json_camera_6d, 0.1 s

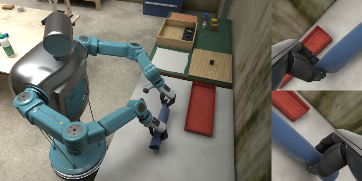R 108 222 1013, 0 69 72, 95 23 -22, 23, tips 15 26 124, 21 63 125, 4 64 126. L 172 79 1141, 0 70 72, -95 -23 23, 3, tips 16 -34 125, 21 -52 126, 5 -51 126. Base. Camera 962, 0 -70 -72
{"right": {"position": [0.108, 0.222, 1.013], "rotation": [0.320, -0.683, 0.657, 0.947, 0.229, -0.224], "gripper": 0.023, "thumb": [0.015, 0.026, 0.124], "index": [0.021, 0.063, 0.125], "middle": [0.004, 0.064, 0.126]}, "left": {"position": [0.172, 0.079, 1.141], "rotation": [-0.325, 0.680, -0.657, -0.946, -0.232, 0.227], "gripper": 0.003, "thumb": [0.016, -0.034, 0.125], "index": [0.021, -0.052, 0.126], "middle": [0.005, -0.051, 0.126]}, "base": [0.000, 0.000, 0.000]}

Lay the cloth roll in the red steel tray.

{"right": {"position": [0.108, 0.222, 1.013], "rotation": [0.320, -0.682, 0.658, 0.947, 0.229, -0.224], "gripper": 0.008, "thumb": [0.016, 0.037, 0.122], "index": [0.020, 0.055, 0.123], "middle": [0.004, 0.060, 0.124]}, "left": {"position": [0.173, 0.079, 1.141], "rotation": [-0.324, 0.679, -0.658, -0.946, -0.232, 0.227], "gripper": 0.000, "thumb": [0.017, -0.058, 0.117], "index": [0.020, -0.038, 0.120], "middle": [0.005, -0.043, 0.122]}, "base": [0.004, 0.004, 0.001]}
